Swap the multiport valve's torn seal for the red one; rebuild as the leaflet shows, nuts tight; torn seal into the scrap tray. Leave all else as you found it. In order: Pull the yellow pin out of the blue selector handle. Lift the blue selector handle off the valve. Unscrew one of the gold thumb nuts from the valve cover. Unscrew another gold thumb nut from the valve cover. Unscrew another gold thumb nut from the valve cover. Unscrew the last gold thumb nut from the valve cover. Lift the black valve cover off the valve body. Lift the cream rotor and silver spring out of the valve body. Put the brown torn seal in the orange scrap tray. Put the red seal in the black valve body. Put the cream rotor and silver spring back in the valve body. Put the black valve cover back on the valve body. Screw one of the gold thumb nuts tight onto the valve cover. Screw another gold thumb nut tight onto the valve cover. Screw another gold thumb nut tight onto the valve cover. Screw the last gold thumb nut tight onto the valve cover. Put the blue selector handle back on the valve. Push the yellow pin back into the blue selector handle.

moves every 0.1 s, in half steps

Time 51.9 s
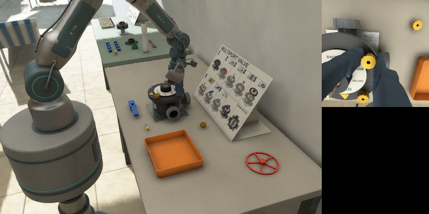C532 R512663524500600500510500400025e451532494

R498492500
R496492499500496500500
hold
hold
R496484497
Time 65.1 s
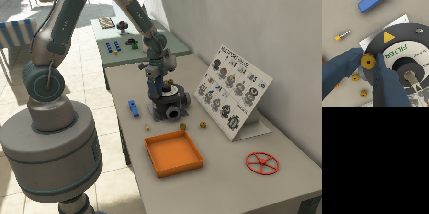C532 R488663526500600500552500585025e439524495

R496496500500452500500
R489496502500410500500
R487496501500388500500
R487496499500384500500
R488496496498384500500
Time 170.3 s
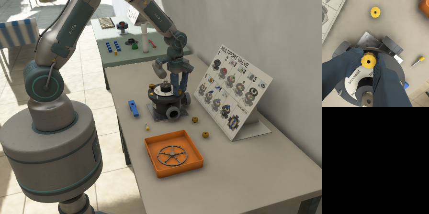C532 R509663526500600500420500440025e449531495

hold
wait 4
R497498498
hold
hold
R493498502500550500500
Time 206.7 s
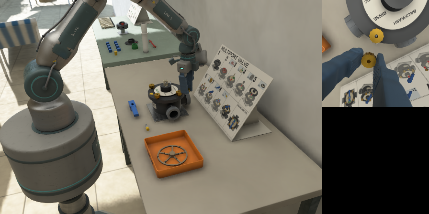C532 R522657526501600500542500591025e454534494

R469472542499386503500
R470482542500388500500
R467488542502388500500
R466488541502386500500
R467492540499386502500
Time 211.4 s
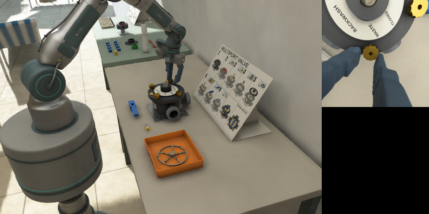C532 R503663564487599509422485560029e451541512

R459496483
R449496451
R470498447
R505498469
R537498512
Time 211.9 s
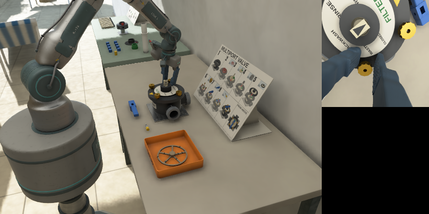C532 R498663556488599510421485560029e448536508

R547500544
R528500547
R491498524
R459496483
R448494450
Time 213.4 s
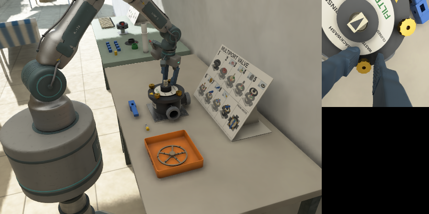C532 R497663557488599510421485560029e448536508

R537498512
R547500544
R528500547
R490500525
R457496484
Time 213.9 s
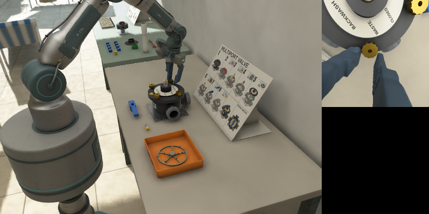C532 R502664564487599509421484560030e451541512

R448494450
R470496447
R504496468
R526498499
R529500518
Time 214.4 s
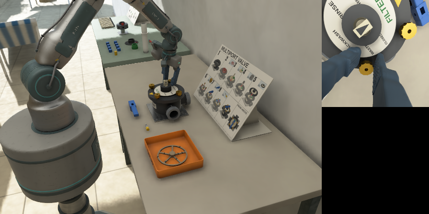C532 R498663557487599509421484559029e449537508

R526500515
hold
hold
hold
R519500507
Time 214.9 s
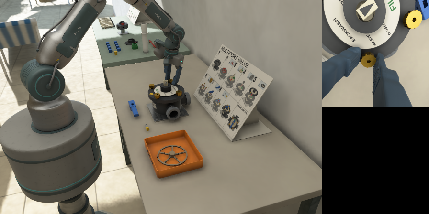C532 R500663560487599509421484560029e450539509

R526500520
R513498526
R486498518
R459498483
R449494452
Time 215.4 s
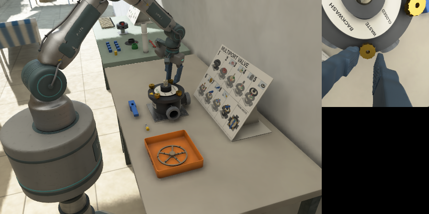C532 R501663563488599509421485560032e450539511

R470496447
R505496469
R536498514
R545500546
R527500546
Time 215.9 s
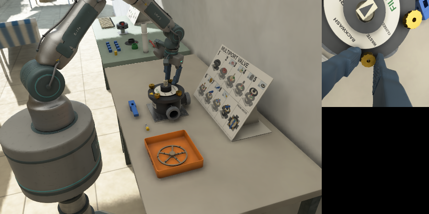C532 R500663560487599509421484559029e451540510

R490498525
R457496484
R449494451
R467496444
R502498469
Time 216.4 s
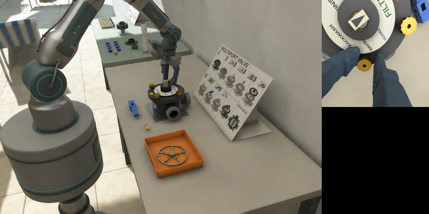C532 R498663558489599510421485559031e448536508

R533500511
R545500546
R530500550
R498500534
R472496498
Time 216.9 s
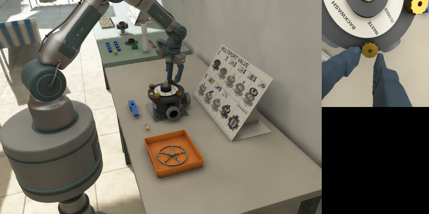C532 R503664564487599509421484560029e451541512

R472492471
R481496466
R495498478501502502469
R502498490
hold
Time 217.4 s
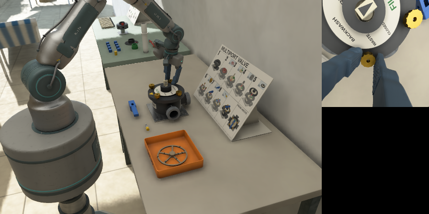C532 R500663560488599510421484560026e450538509

hold
R497498500500508500500
R503498503500542500500
R505498506500580500500
R507498504500594500500
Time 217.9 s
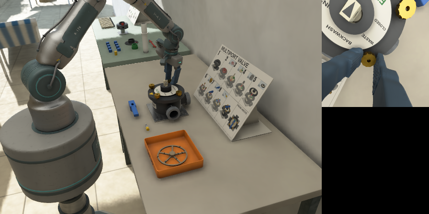C532 R501663560490599512435484574025e449537509

R506498501500590500500
R506498500502582501500
R506498501502572500500
R506498499502566500500
R506498498502560500500
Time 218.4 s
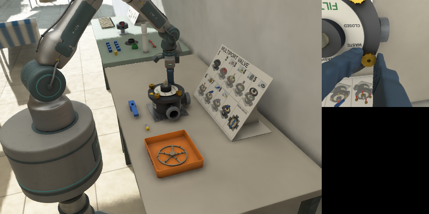C532 R504663561501599515508485598025e447535508

R504498497502554500500
R503500497500550500500
R503500497500546500500
R503500497502538499500
R501500497502522499500
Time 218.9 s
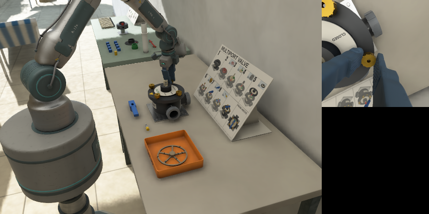C532 R505663561507599514548485586025e446534508

hold
hold
R499498498500500500500
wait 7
R499496498500500500510
hold
hold
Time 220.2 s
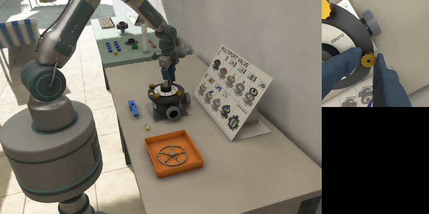C532 R505663561508599514551484585027e445534508

R498498497
hold
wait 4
R497496495500502500500
hold
hold
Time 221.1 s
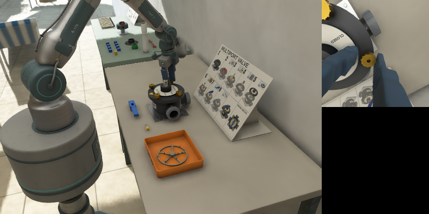C532 R505663561508599513551484584035e445534508

R499486498
R501472502
R501454502
R497444500500498500510
R490440497500490500500
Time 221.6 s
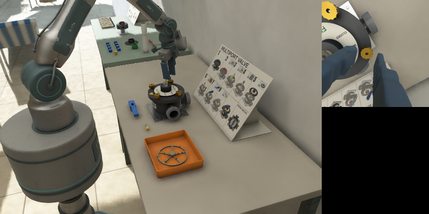C532 R505653561508599513550484585043e442531506

R480446492500478500500
R458464487498452501500
R437480480494426501500
R420492474492408501500
R414498473494398500500
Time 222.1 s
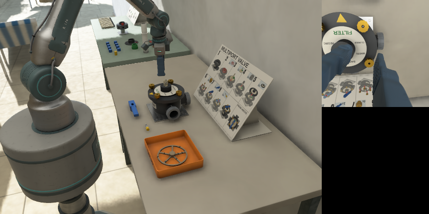C532 R490647557500599512492488599045e434524501

R414508472494396500500
R413516471492396499500
R415526471492394497500
R415532471495394497500
R416534470496396496500
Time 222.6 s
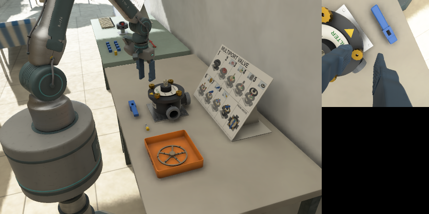C532 R468654549496600503413495549045e426520501

R417540471498400494500
R427556476499412494500
R442572481499428496500
R459582487500446498500
R471582488500462498500
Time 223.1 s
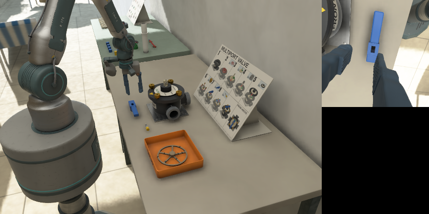C532 R452672544500600500402500482045e424522508

R479566491500476500500
R485544495500484500500
R491520496
hold
hold
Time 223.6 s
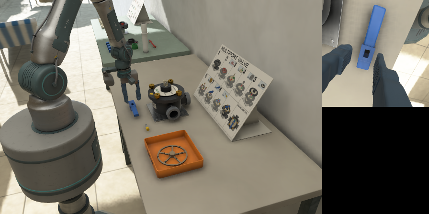C532 R450680544500600500404500472045e428528515

hold
hold
hold
R498516499
R498534499
R498542499
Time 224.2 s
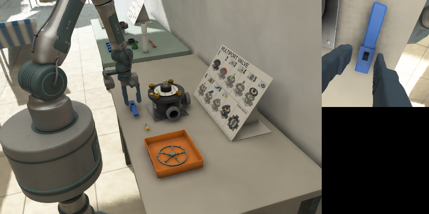C532 R450685544500600500404500472045e430531518

R499538498
R501528498
R502518499
R504508501
R504504499
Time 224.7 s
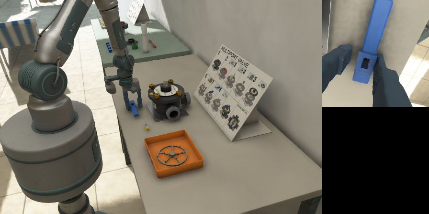C532 R450692544500600500404500472045e434536522

hold
hold
hold
R498496499500500500460
R498498499500500500460
R499498498500500500460
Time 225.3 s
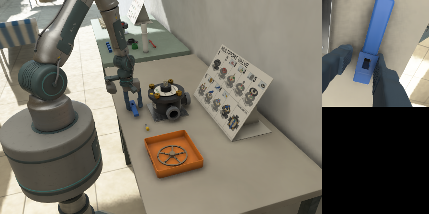C532 R451692544500600500404500472037e434536522

hold
R499496498502500499471
hold
R499498498500500500500
hold
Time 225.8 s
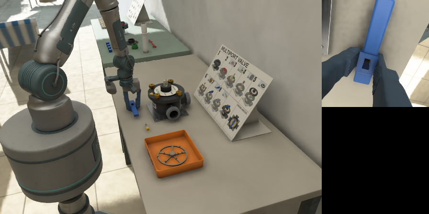C532 R451692544500600500404500472029e434536522

hold
hold
R499482498
R499466498
R499452498
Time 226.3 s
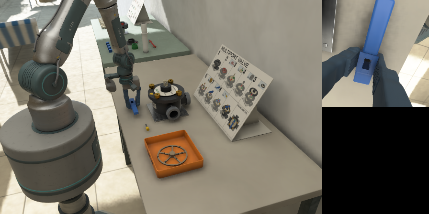C532 R451688544500600500404500472029e433534520

R499444498
R501438498
R503436497500504500500
R513432498500514500500
R524428496500524500500
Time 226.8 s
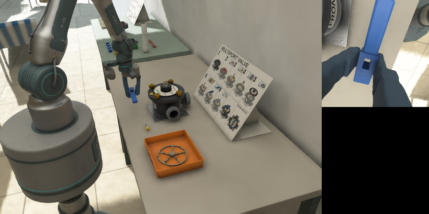C532 R452673544500600501403500477029e426524510

R538420497498538500500
R551418497498550500500
R567430497498566500500
R580444496500580500500
R588450496500586500500
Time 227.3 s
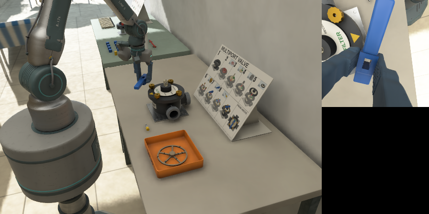C532 R470653544499600500407499537029e424518499

R589452496499588498500
R587460495497590499500
R585470495499588498500
R576482496499576499500
R559494495500560500500
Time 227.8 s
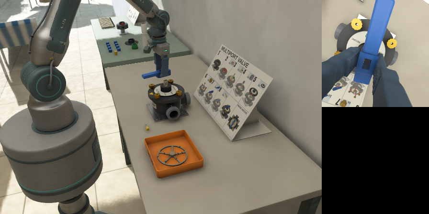C532 R493645543498600499459500591029e433522498

R536512496501538498500
R516524498501518498500
R503518499
hold
R497498497
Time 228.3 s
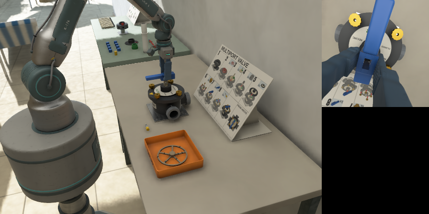C532 R496649543499600500471500596029e438525499

hold
hold
R498500499501500498500
R498502499
R495502496
R495502496
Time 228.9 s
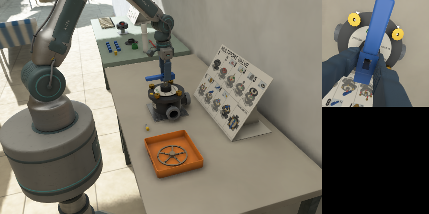C532 R496650543499600500471500596029e438525500

R496500499
R499500502
R502498501
R503498497
R502498492
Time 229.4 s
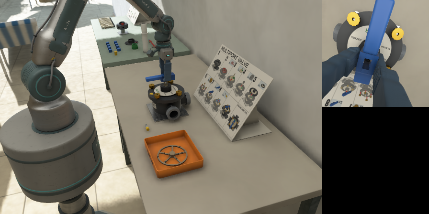C532 R497651543499600500471500596029e438525500

R497498491
R494498494
R492498500
R496502501
R500506500
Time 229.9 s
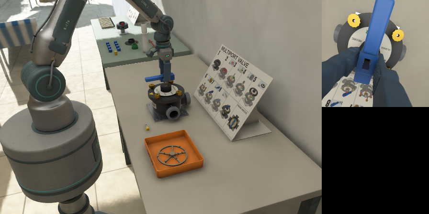C532 R496651543500600500471500596029e438525500

R502510499
R499498498
R499498498
hold
hold
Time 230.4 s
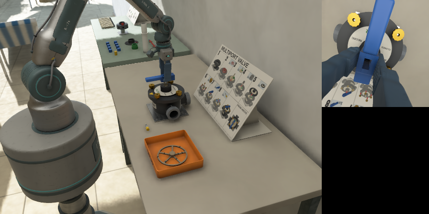C532 R496651543499600500471500596029e438525500

hold
hold
hold
R501500498
R501502498
R499504498
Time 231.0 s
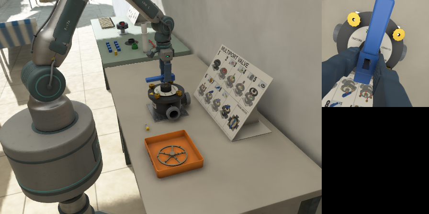C532 R496652543499600500471500596029e438526500

R498504499
R498504499
R499502498
R497502497
R497504497
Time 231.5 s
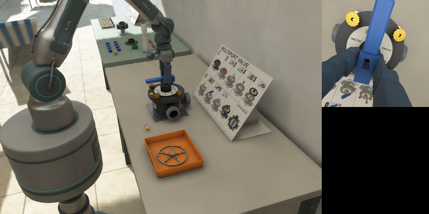C532 R496653543499600500471500596029e439526501

R499504498
R499504498
R499502498
R497504497
R499504498
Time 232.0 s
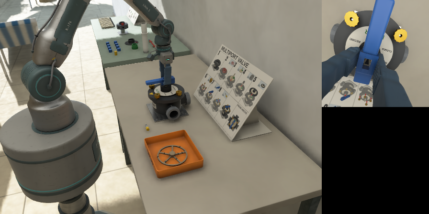C532 R496655543499600500471500596029e440527501

R499504498
R499504498
R499504498
R499502498
R499502498
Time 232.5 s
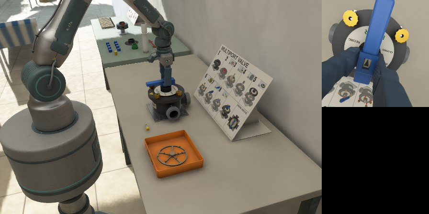C532 R496657543499600500471500596029e441528502

R497504497
R496504499
R496506499
R499504498
R496504499
hold
R498502499
R499502498
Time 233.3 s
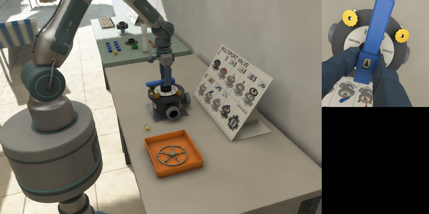C532 R496657543500600500471500596029e441528502

hold
R497504495
R496504493
R495502494
hold
R493504496
R494502498
